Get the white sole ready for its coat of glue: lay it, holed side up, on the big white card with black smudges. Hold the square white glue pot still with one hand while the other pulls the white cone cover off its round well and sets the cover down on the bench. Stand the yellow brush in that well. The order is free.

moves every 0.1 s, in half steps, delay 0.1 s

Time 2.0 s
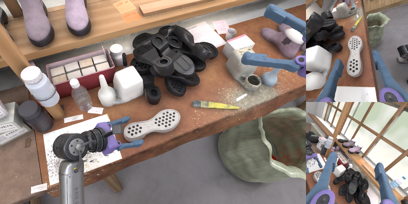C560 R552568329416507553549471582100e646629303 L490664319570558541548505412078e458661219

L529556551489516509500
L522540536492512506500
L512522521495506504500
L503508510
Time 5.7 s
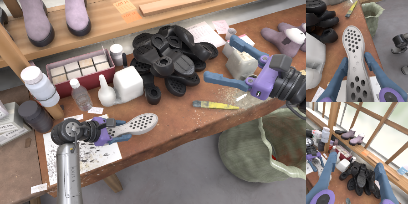C560 R538591332426518565562482576100e635638302 L478676323569565531541500409040e458653229

R446590511483520498500e451532488 L403506477500496500500
R453576506486516499500e499466521 L418508482500496500500
R463560505487512497500e542390554 L434510487
R474554509489512496500e540358558 L444508489501496502500
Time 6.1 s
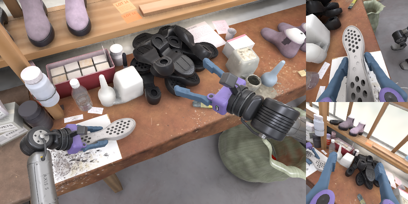C560 R527609334435527571572489569100e628641302 L459678318569565532543500410040e450650226

R472560510487514497500e510364546 L439510489
R463572512485516497500e474390535 L423514486500496500500
R462574514485516497500e453432521 L422516487
R468560508487512497500e454470510 L439512489498496501500
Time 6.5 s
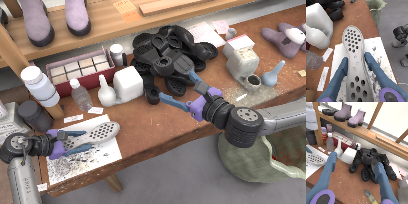C560 R519624336445535576579494561100e629614312 L443680315568565535545500411040e445645225

R480538504492508499500e468496503 L462506492
R492518499494504499500e484504500 L482502497
R496508498e496500501 L494500499
Re501496502
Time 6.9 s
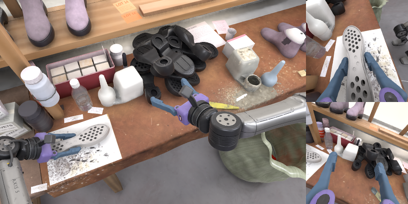C560 R515631337449539576582497557100e622611313 L436682314567566535547500412040e443640227

L500500500
hold
hold
L500510500
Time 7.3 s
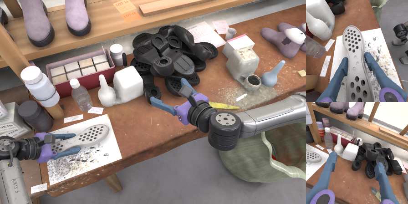C560 R515631337449540576582497557100e621610313 L436682314567566535547500412040e443640227

L502522499
L502524499
L500522497500500500535
L499514498
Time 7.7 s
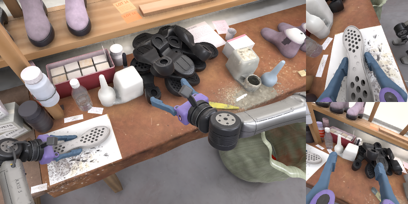C560 R515631337449540576582497557100e621610313 L436686314567566535547500412040e444641228

hold
hold
hold
hold
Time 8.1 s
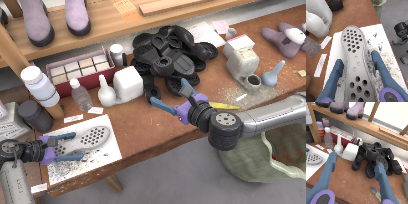C560 R515631337449540576582497557100e621610313 L436687313567566535547500412075e444640228

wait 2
R482514510499502498500e483498501 L495478497
R463532521497504500500e462500501 L489454493500500500475
R443550529494506499500e442502499 L488436495500498500500
R433560538493506498500e427512493 L494426499500492500500
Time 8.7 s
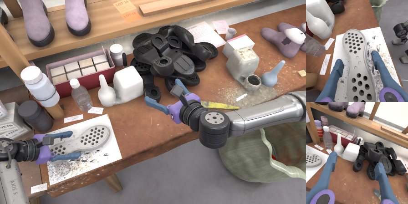C560 R510636340451541577583497555100e617610313 L434681312566566535547500412070e442640227

R428562542494506499500e422522487 L510430512502482499500
R431562545494508499500e421522483 L529442525502472499500
R436558558494506499500e423502483 L538452533500468497500
R444552570494504499500e425486482 L541458536500468497500
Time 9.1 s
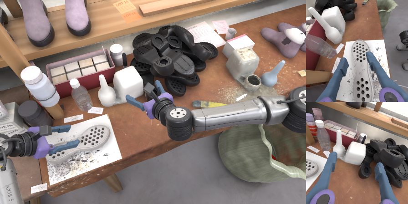C560 R494650350456545577586499550100e600614311 L438666316560566546561501421050e441643221

R457538583e437488480 L540464545502466499500
R469528588498500501500e448500478 L536470553502466499500
R480520573 L533476561502466499500
R488512551 L528480568502466499500e531504534
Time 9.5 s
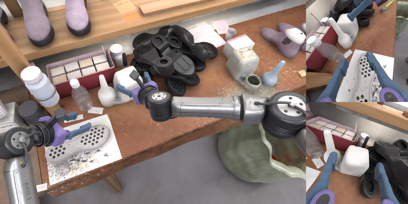C560 R485658368457547577587500549100e585612306 L446659327546565560579500439050e444648221

R495504525 L525484573502466499500
L522488580502466499500
L523496585500470500500
L524502582500476500500
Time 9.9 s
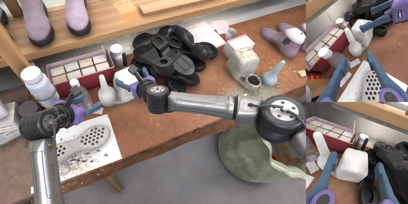C560 R484659373457547577587500549100e581613304 L451656342532564570591500458050e451647230

L518508563500486500500
L512512539501494502500
L504510520
L501504507
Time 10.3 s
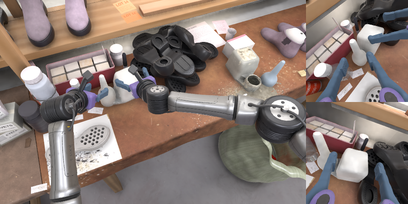C560 R484659373457547577587500549100e581613304 L455657356523564573595500469050e457642239

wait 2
L500500500
hold
R498506504 L502504509
R493518514 L508510525
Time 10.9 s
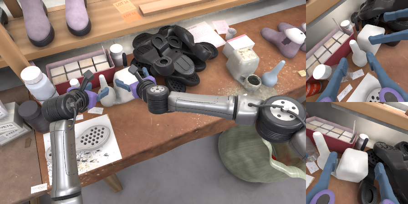C560 R484659373457547577587500549100e581613304 L455657357523564573595500470050e458641240

R491528518 L512514537
R490528516e468508480 L515514540
R490524516e465504477 L512510537
R492520515 L510506531
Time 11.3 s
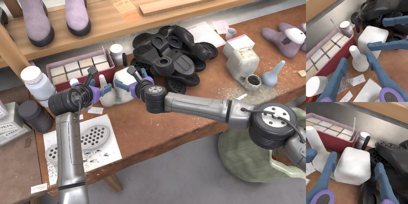C560 R482664376457547577587500549100e575616300 L458660364523564573595500469050e462636246

R495516509 L508502522
hold
hold
hold
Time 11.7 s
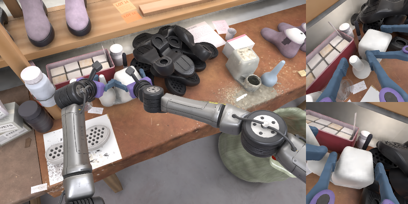C560 R481668378457547577587500549100e570618296 L459661369523564573595500469050e465631250

R500500503500500500460 L500502500500500500460
R501500502500500500460 L500500500500500500460
R499500498500500500460 L500500500500500500460
R500500500500500500490 L500500500500500500462
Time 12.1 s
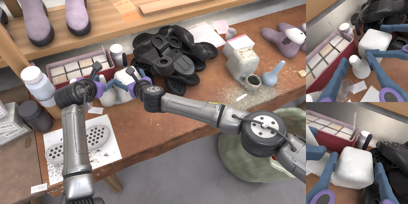C560 R481668378457547577587500549095e570618296 L459661369523564573595500469038e465631250

R500500500500500500490
R500500500500500500490 L500500500
hold
hold
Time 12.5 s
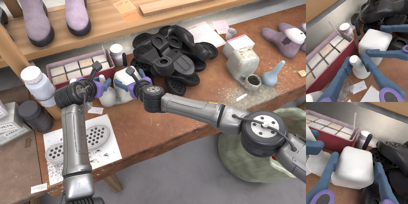C560 R481668378457547577587500549094e570618296 L459661369523564573595500470022e465631250

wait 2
R500502500 L500492500
R500506500 L500484500
L500476500
L500472500
L500486500
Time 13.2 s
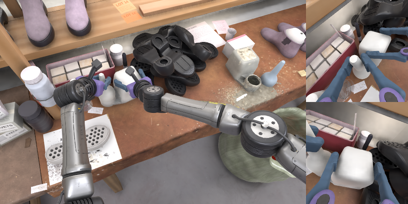C560 R481668378456547577587500549093e570618296 L459658369523564573595500470022e464631250

L501486502
L498490501
hold
hold
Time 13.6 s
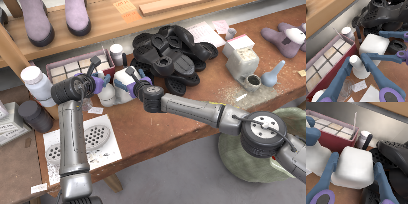C560 R481668378457547577587500549093e570618296 L459655368523564573595500469022e464630251

hold
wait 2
L501504502
hold
hold
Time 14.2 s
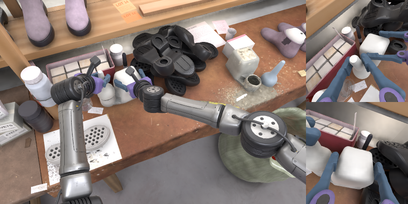C560 R481668378456547577587500549093e570618296 L459655369523564573595500469022e464630251

hold
L511498478
L524498454e490564459
L533500439
L537500432
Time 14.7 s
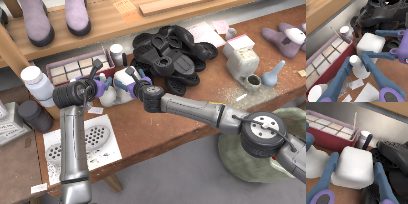C560 R481668378457547577587500549093e570618296 L462655363523564573595500470022e463637246

L542506429
L542512429
L541520427
L540528426e503554441
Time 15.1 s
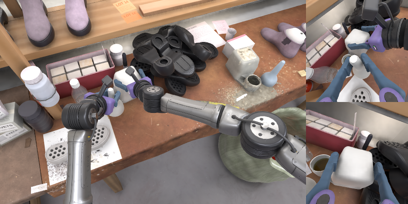C560 R481668378457547577587500549093e570618295 L470655350523564574595501470022e460651233

L541532427
L541534430
L532536445
L520540465
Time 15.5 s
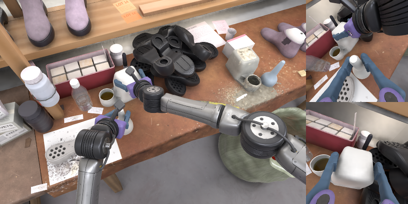C560 R481668378457547577587500549093e570618296 L480662332523564573595500470022e461662219

L510534484
L503526495499500498533
L500514500
hold
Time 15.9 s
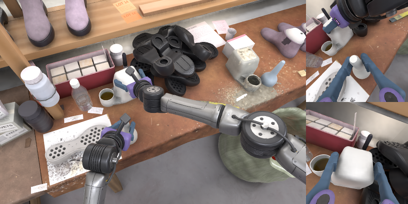C560 R481668378457547577587500549093e570618296 L483669327523564573595500470022e462666213

hold
hold
hold
hold
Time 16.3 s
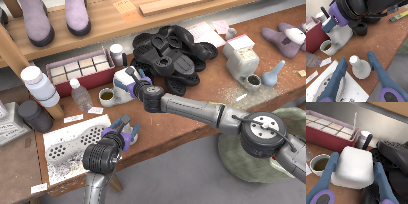C560 R481668378457547577587500549093e570618296 L483669327524564573595499470055e462666213

hold
R500506500500500500510 L500502500
hold
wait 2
R502488496
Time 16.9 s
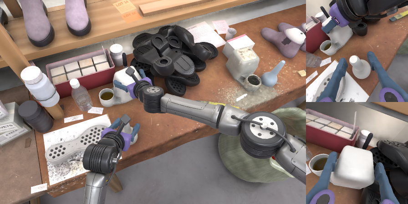C560 R481668378457547577587500549100e570618295 L483669327524564573595499470055e462666213

R505466491
R512456474496498498500 L495496491
R519462445491492495500 L491488474
R528472424488488492500 L487480456
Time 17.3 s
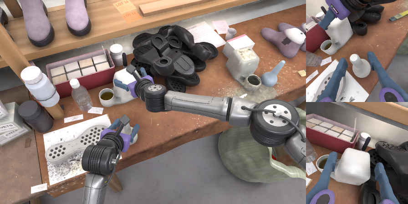C560 R483661374456549575586500551100e576614301 L482669325524564573595499470055e461666212

R538482411485484489500 L483472442500500503500e481506458
R551490414484478487460 L489466439501502507483
R570502434483472486460e595462530 L511460454503504516500
R586512460484468487460e606464524 L532458473505506525500
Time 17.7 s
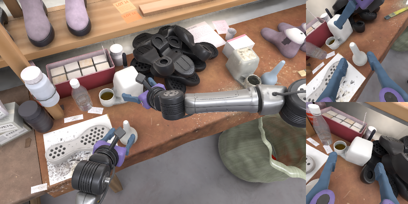C560 R493658355450560563578499563100e594605310 L480662313522564573595504469045e457667204

R598520483487466487462e608470517 L544462490506508532500
R604526497488466489500e606474508 L550464500507508533500
R603528502490468491500 L551464505506506532500
R603526505492468491500 L554464505506508532500
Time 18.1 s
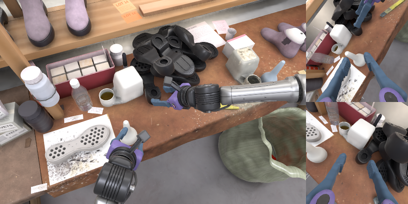C560 R514662352443570544560499580058e618598314 L490653311510565576589527465038e457665208

R604528507494470492500 L552466503506508532500
R603528508495472494500 L554464505507508530500e489466559
R603528511495472494500 L552464503507508530500e457432567
R601528512498474494500 L542470504506506529500e453416565
